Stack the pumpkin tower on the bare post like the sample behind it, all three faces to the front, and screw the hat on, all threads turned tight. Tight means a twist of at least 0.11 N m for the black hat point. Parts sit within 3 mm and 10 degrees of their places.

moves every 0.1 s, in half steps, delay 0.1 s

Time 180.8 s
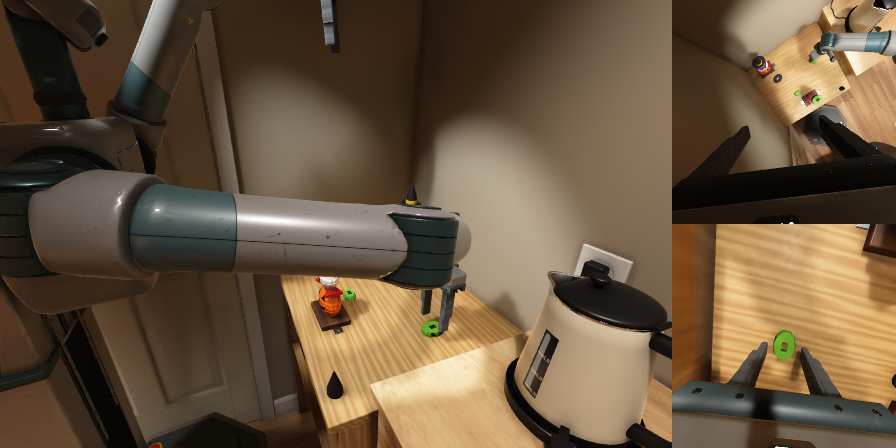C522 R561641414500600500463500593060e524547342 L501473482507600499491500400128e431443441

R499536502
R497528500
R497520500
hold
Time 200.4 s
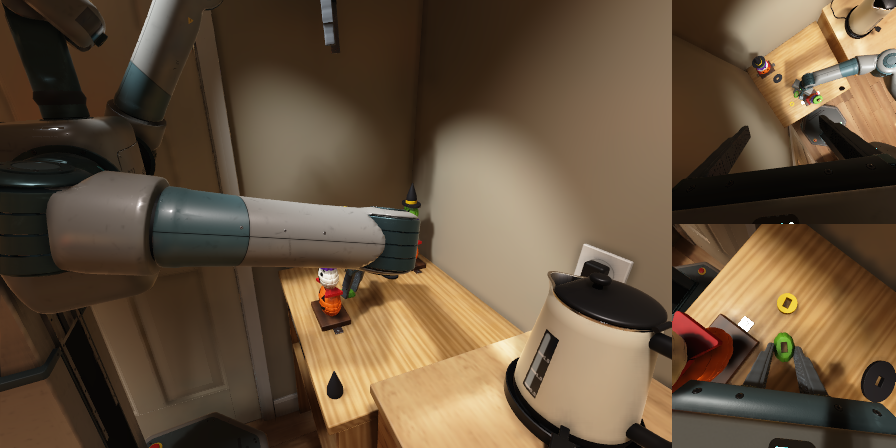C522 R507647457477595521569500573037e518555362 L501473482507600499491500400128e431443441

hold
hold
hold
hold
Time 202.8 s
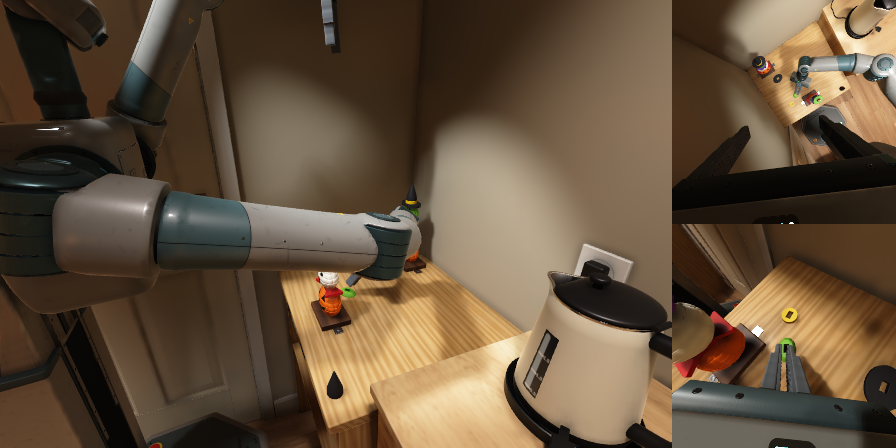C522 R508637457444581517558524578008e515561369 L501473483507600499491500400128e431443441

hold
hold
R497496498500500500500
hold
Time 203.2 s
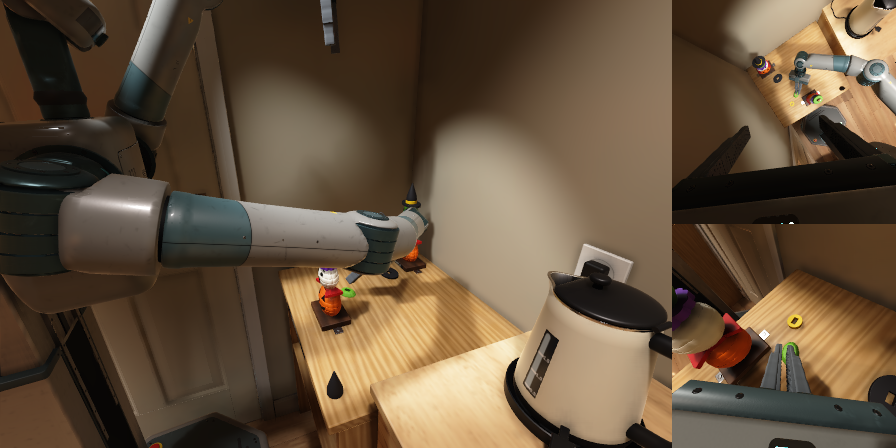C522 R508635457436575513551529581008e512562375 L501473483507600499491500400128e431443441

hold
hold
hold
hold
R484514501
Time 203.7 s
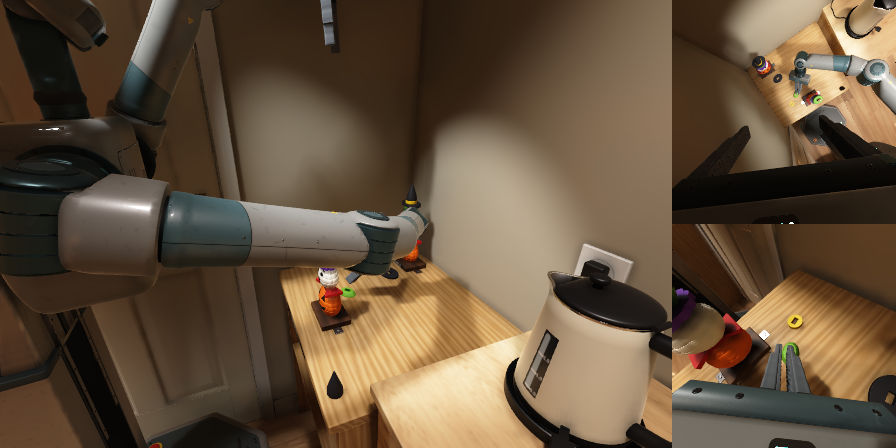C522 R508635457436575514551529581008e512562374 L501473483507600499491500400128e431443441

R472528504
R466536505
R471534506
R482528501
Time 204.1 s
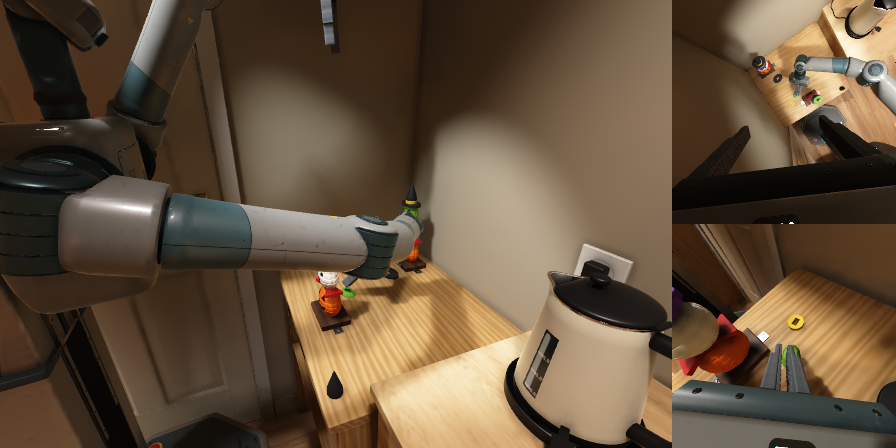C522 R504639457436575513551529581008e511564374 L501473483507600499491500400128e431443441

R490522500
R498514503501500498500
R502508507505500496500
R502504504
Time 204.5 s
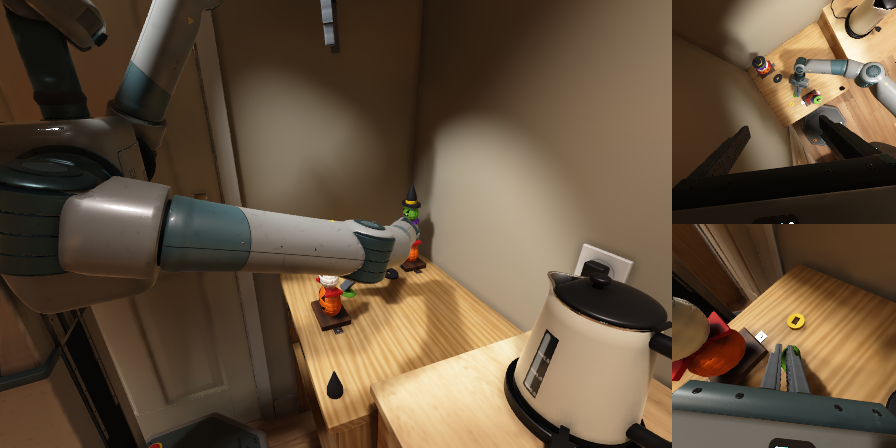C522 R503643458436576514551529581008e510566375 L501473483507600499491500400128e431443441

R500504500505500496500
R499504494505500496500
R498506493509500494500
R498508493510500493500
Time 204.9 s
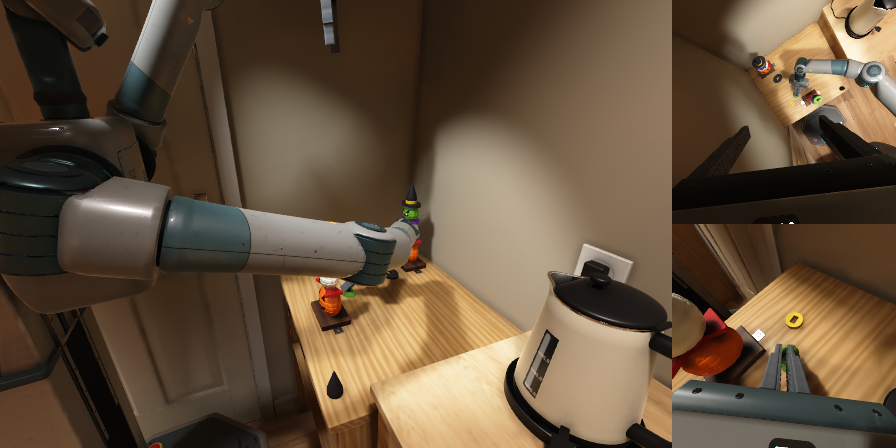C522 R503643458437576516552525582008e511567374 L501473483507600499491500400128e431443441

R498512493510500493500
hold
hold
R500508497
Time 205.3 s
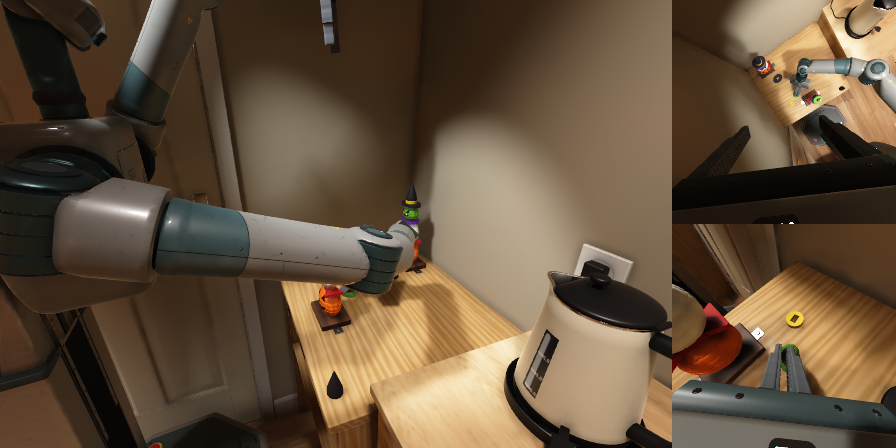C522 R503644458440577520552519583009e512567369 L501473482507600499491500400128e431443441

hold
hold
hold
R496482499500492497500
R492460501498480496500
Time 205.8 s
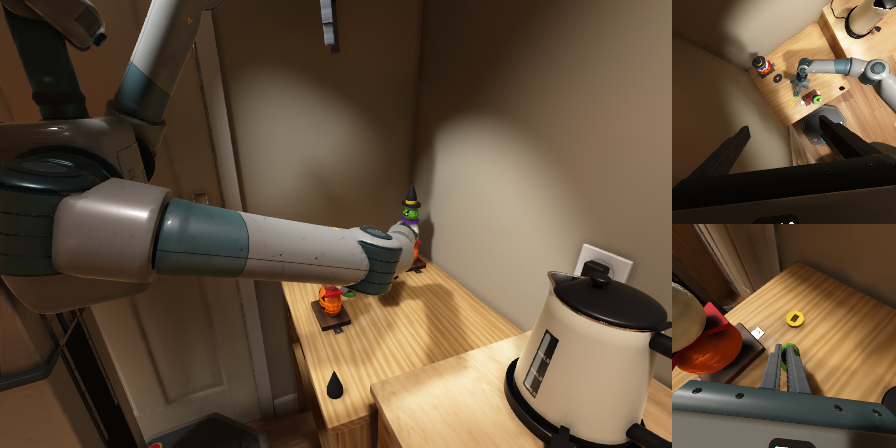C522 R503644458440577520552519583009e512568369 L501473482507600499491500400128e431443441

R476440512498458496500
R458436523498440496500
R435458539500442497500
R423482549500454500500
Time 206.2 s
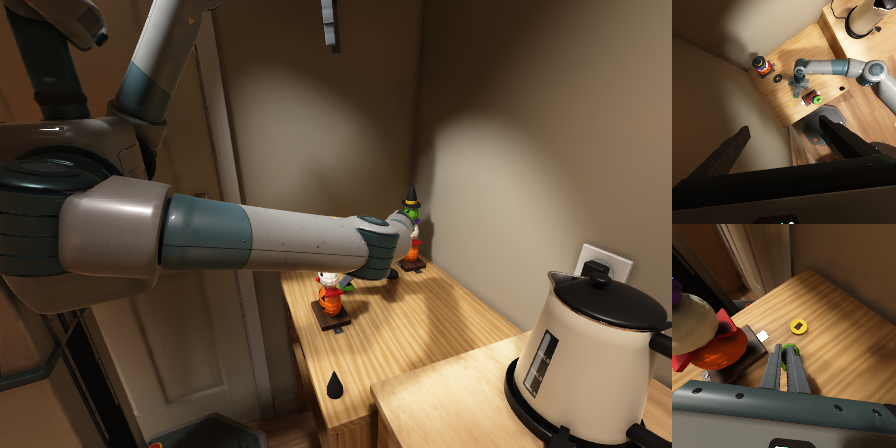C522 R501638459439578509538519591009e511563376 L501473482507600499491500400128e431443441

R425502549500474503500
R437512543
R460512527500496503500
R478506513
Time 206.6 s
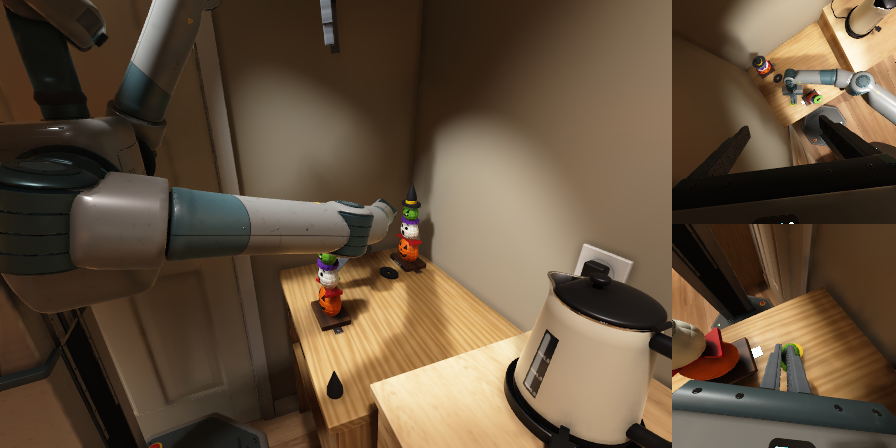C522 R490637467437578497519519596009e502562391 L501473483507600499491500400128e431443441

hold
hold
hold
hold
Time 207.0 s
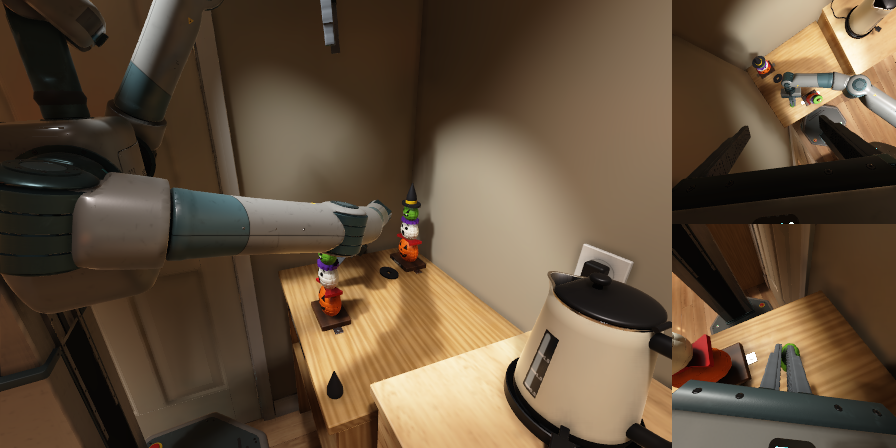C522 R488638468437577497518519596009e500563394 L501473483507600499491500400128e431443441

R498508496
R498516493
R498522493
R496520495
R497514498
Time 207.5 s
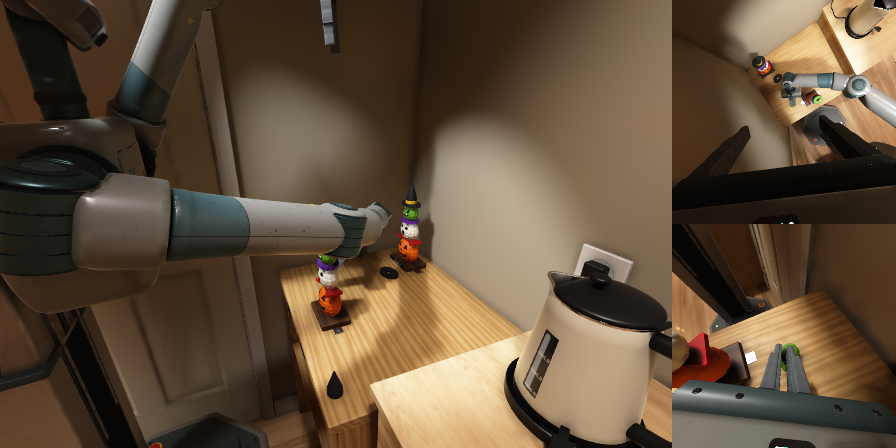C522 R488640468437577497518519596009e500564394 L501473483507600499491500400128e431443441

R497506498500500500505
hold
R500500497503500500500
R498504496515500496500
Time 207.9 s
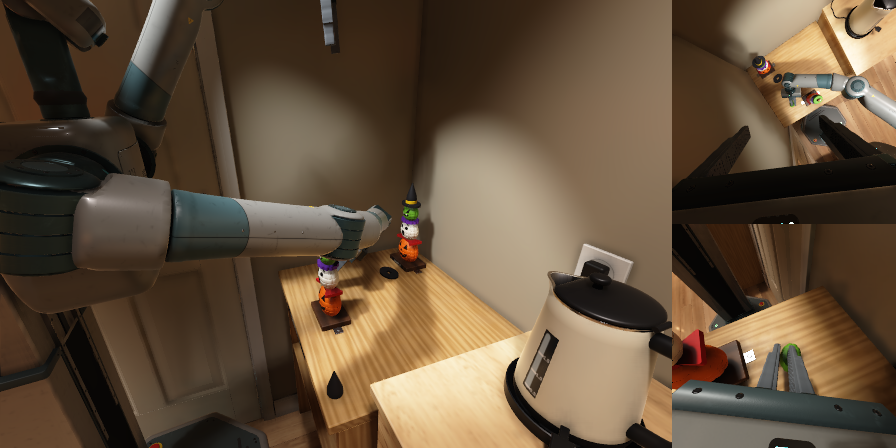C522 R487642468437577497518519596014e499565394 L501473483507600499491500400128e431443441

R498504496528500493500
R496498495526500495500
R496488495
R497476498508500499500
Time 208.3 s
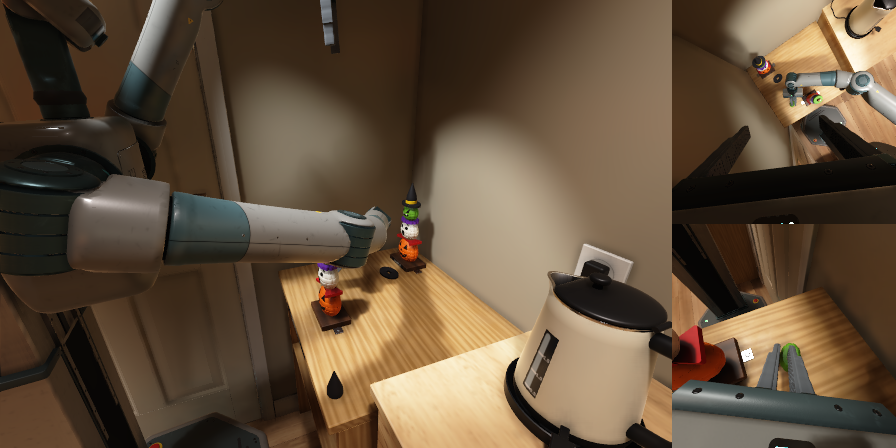C522 R488642468439579504519509598014e504566386 L501473483507600499491500400128e431443441

R498470499
R497474500
hold
hold
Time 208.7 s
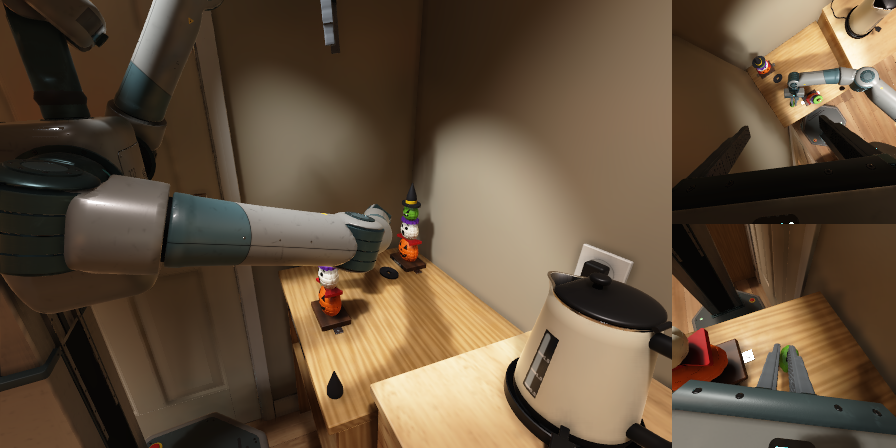C522 R487639468439579507519505598014e507565383 L501473483507600499491500400128e431443441

hold
hold
R487500520501504496500
R477500543498510489500
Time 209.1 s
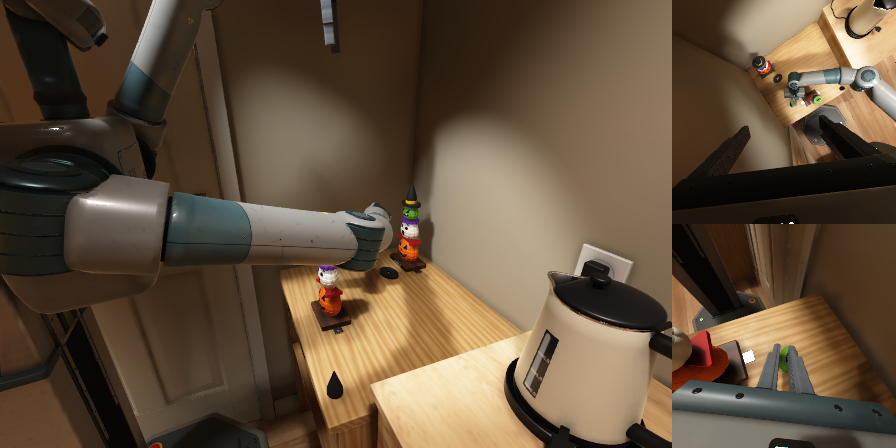C522 R487638468439579507519505598014e507565383 L501473483507600499491500400128e431443441

R468500556494530478500e500472517
R462496557490552467540e516454499
R464492548486568462540
R465490539486578462540
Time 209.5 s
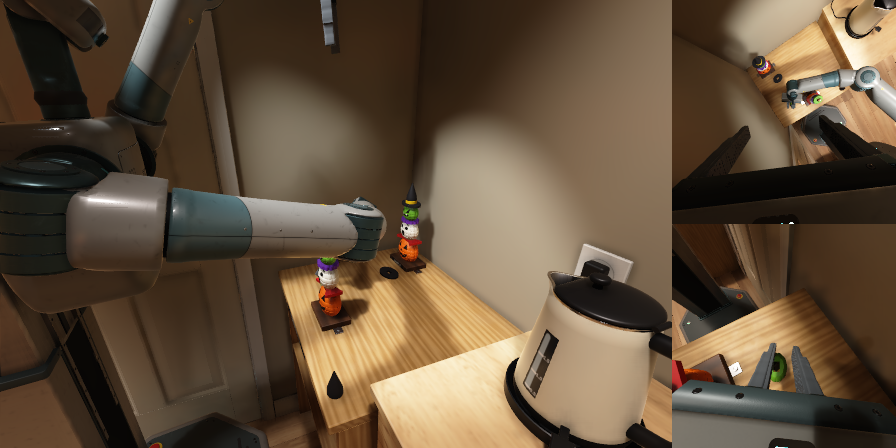C522 R483639476451586513536506593044e507561385 L501473483507600499491500400128e431443441

R471488531482582464500
R479490524479586469500
R495492506476590472500
R511496486474592475500
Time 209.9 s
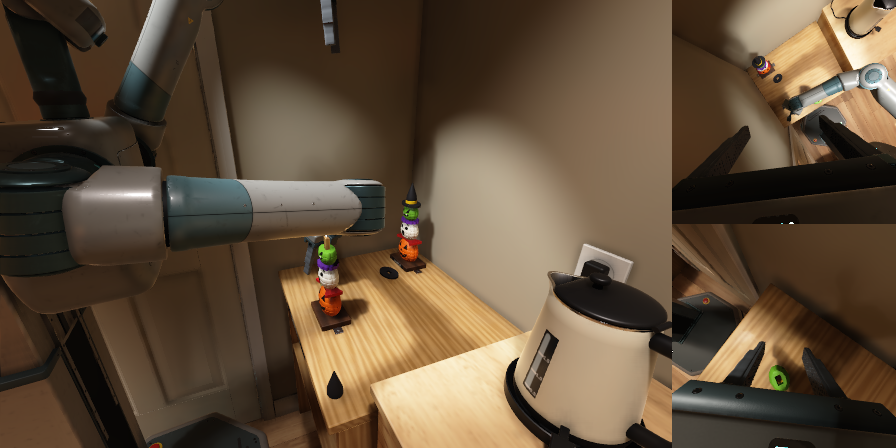C522 R479637481477595520572504569069e509550387 L501473483507600499491500400128e431443441

R524498468472594481500
R530500460474594485500
R534502458473594490500
R535504457473590492500
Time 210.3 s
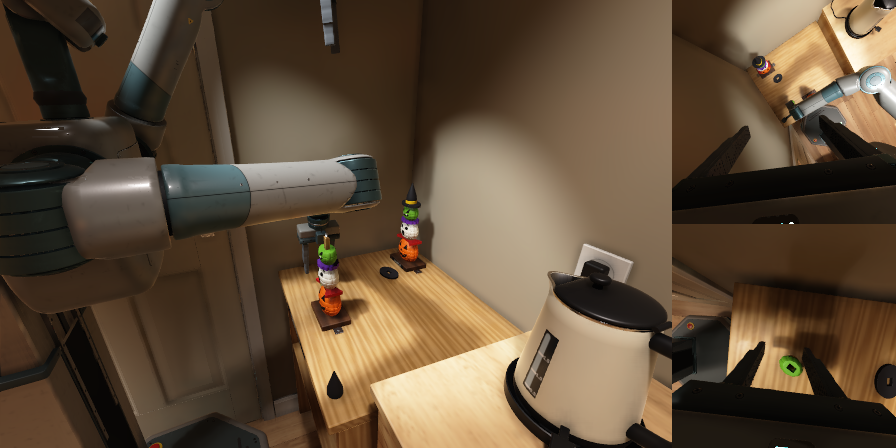C522 R482637477495599512597502525069e507540392 L501473483507600499491500400128e431443441

R537512461478574496500
R537520465484556498500
R529518474491534498500
R518512483496518499500
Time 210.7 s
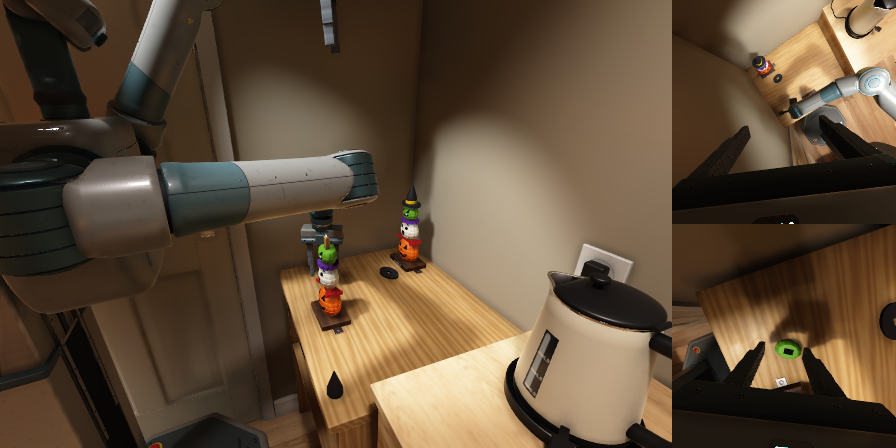C522 R488640472500600502599500486069e506539394 L501473483507600499491500400128e431443441

hold
R501500496
hold
hold
R498508499500502500500
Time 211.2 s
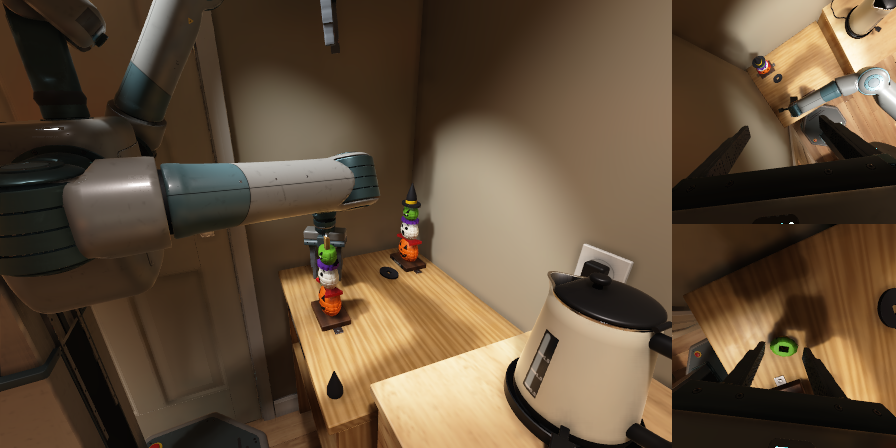C522 R490641470500600500598500481069e506540393 L501473483507600499491500400128e431443441

R498518499
R498526499
R498524499
R498520499
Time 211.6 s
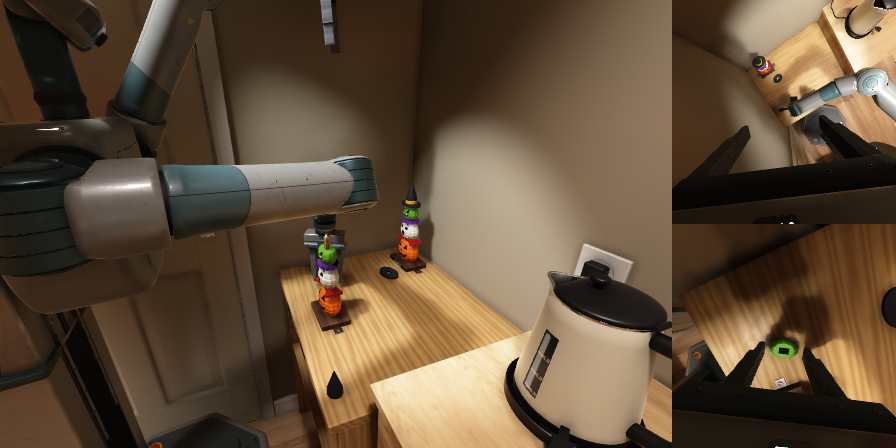C522 R490644470500600500598500480069e506541394 L501473483507600499491500400128e431443441

R498514499
hold
hold
hold
